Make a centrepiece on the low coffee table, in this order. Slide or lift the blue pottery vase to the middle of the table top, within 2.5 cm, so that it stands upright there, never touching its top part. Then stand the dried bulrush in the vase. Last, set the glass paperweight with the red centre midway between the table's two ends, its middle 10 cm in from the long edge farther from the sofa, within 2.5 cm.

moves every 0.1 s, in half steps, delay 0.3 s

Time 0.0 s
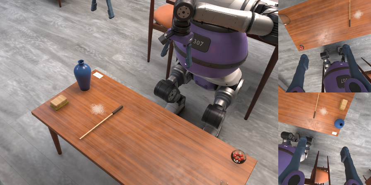C544 R459645534500600500421500561100e471603612 L539652455500600500421500561100e618608445

hold
R500508500500502503500
R500520500500506506500
R500538503501510510500
R500558503501514516500
R499574504500518523500
R499584504500522525500
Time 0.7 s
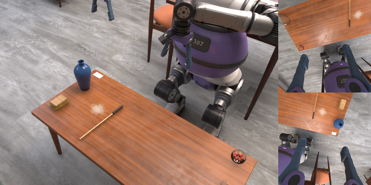C544 R459649534496600501424496565100e471604613 L539652455500600500421500561100e618608445

R499588504498524527500e490530498
R496592504497522528500e486540494
R496592504495522527500e486540488
R497590506494522528500e488534481
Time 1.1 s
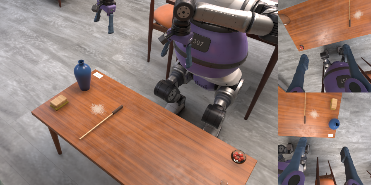C544 R459668535477597503437483576100e469610613 L539652455500600500421500561100e618608445

R496590504492522530500e486542477
R494590506491522528500
R494590506491522528500e488546464
R493590504490520530500e489552457
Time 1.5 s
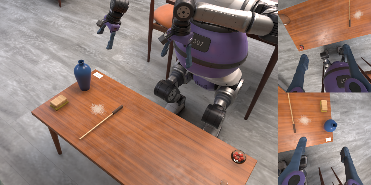C544 R458685536459591504453475585100e467616611 L539652455500600500421500561100e618608445

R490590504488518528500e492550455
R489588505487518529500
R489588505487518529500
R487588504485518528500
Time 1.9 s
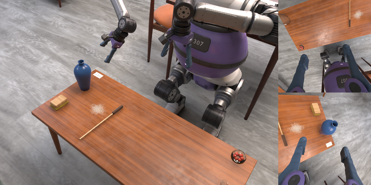C544 R456708537439579506476474593100e464629600 L539652455500600500421500561100e618608445

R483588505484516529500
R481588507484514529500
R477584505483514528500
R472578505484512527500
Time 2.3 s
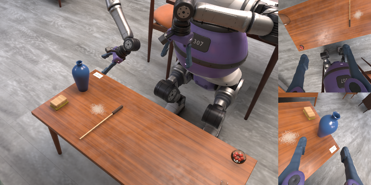C544 R453728538424564508494481598100e464643588 L539652455500600500421500561100e618608445

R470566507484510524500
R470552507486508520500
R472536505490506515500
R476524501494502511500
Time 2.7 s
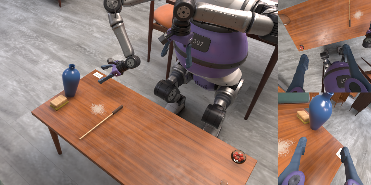C544 R448744539414550509506491599100e467655581 L539652455500600500421500561100e618608445

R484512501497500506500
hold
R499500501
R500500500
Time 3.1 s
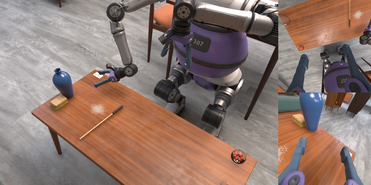C544 R442752540409541509510499600100e471664577 L539652455500600500421500561100e618608445

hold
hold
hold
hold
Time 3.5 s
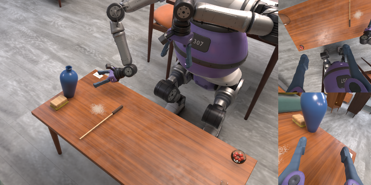C544 R442752540409541509510499600100e471664577 L539652455500600500421500561100e618608445

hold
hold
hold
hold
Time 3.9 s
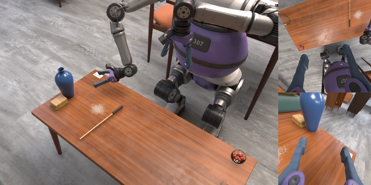C544 R442752540409541509510499600100e471664577 L539652455500600500421500561100e618608445

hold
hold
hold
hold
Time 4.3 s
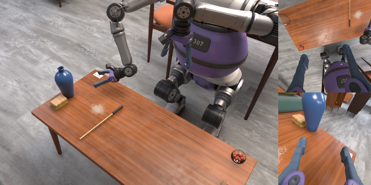C544 R442752540409541509510499600100e471664577 L539652455500600500421500561100e618608445

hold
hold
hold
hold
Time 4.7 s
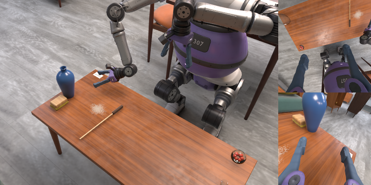C544 R442752540409541509510499600100e471664577 L539652455500600500421500561100e618608445

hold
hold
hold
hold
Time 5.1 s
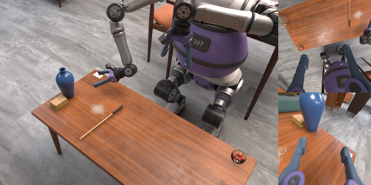C544 R442752540409541509510499600100e471664577 L539652455500600500421500561100e618608445

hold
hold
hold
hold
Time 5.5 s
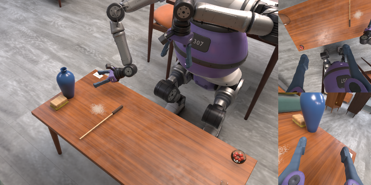C544 R442752540409541509510499600100e471664577 L539652455500600500421500561100e618608445

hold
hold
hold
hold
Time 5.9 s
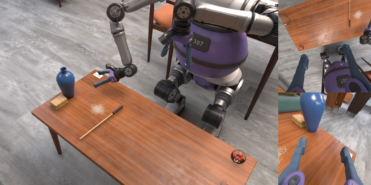C544 R442752540409541509510499600100e471664577 L539652455500600500421500561100e618608445

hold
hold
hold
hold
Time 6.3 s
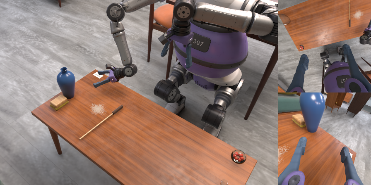C544 R442752540409541509510499600100e471664577 L539652455500600500421500561100e618608445

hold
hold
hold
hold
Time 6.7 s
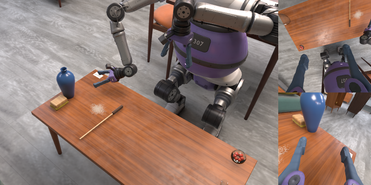C544 R442752540409541509510499600100e471664577 L539652455500600500421500561100e618608445

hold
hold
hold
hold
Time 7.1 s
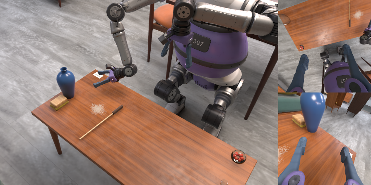C544 R442752540409541509510499600100e471664577 L539652455500600500421500561100e618608445

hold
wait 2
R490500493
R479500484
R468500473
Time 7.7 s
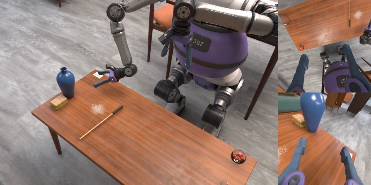C544 R442752540409541509510499600100e471664577 L539652455500600500421500561100e618608445

R457498467
R450498462
R446498458499498501500
R441500459
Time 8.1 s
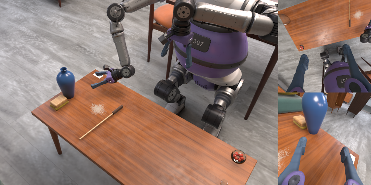C544 R437752536409541509510499600100e472664575 L539652455500600500421500561100e618608445

R440502464499498499500
R437504472
R434506480
R438508493
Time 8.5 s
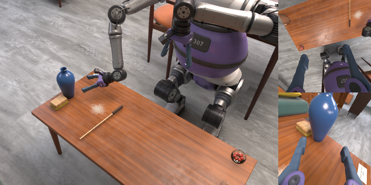C544 R426752528409540509509500600100e473665571 L539652455500600500421500561100e618608445

R448510501
R455510505
R462508504
R473506501
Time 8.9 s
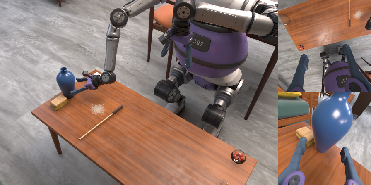C544 R410753524409541508509500600100e477669567 L539652455500600500421500561100e618608445

R482504501
R490502501
hold
R500500500
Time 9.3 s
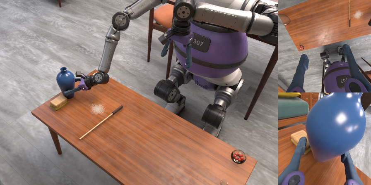C544 R403755524409541508509500600100e479671566 L539652455500600500421500561100e618608445

R500500500500500500460
R500500500500500500460
R500500500500500500460
R500500500500500500465
hold
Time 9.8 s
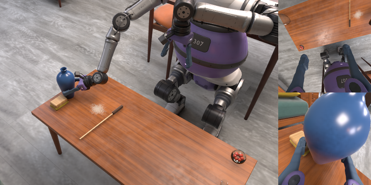C544 R402755524409541508509500600098e479672565 L539652455500600500421500561100e618608445

hold
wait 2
R501496499
R501492499
R507490502
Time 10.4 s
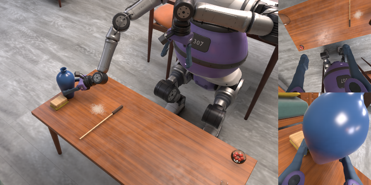C544 R402755524409541508509500600085e479672565 L539652455500600500421500561100e618608445

R514492503501498501500
R527496505501496501500
R538496505500496500500
R551494507500496500500
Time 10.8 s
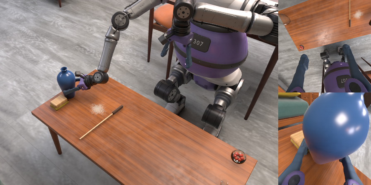C544 R403754524409541507508500600085e478671566 L539652455500600500421500561100e618608445

R564496508500494500500
R576498507500492500500
R585498507500492500500
R592500506500492500500e497490497
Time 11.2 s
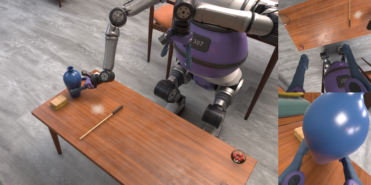C544 R413754526409541504504500600085e475667570 L539652455500600500421500561100e618608445

R595498503500492500500e500488486
R595498500500492500500e505494479
R595500500500492500500e509500475
R595498495500490500500e513504471
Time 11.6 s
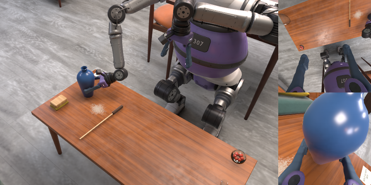C544 R435754527409542497497500600085e473663571 L539652455500600500421500561100e618608445

R596498490500490500500e518510469
R596500488500490500500e522518468
R595500483501492501500
R592498478501492501500
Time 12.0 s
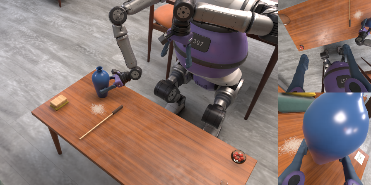C544 R453754526410542491490500600085e474663567 L539652455500600500421500561100e618608445

R591498470500490500500
R586500459500490500500
R582500449500490500500
R572498439500490500500
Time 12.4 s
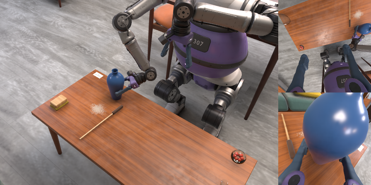C544 R476754521411542484482500598085e482669557 L539652455500600500421500561100e618608445

R565498432500490500500
R555498422500490500500
R545498415499490499500
R534498411499490501500
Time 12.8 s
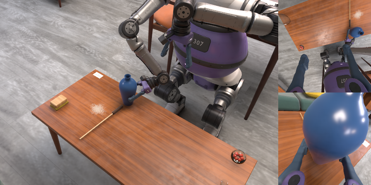C544 R493754508412542478475499597085e492673547 L539652455500600500421500561100e618608445

R528498409499490501500
R520496406500490500500
R513496407500490500500
R507498412497490500500
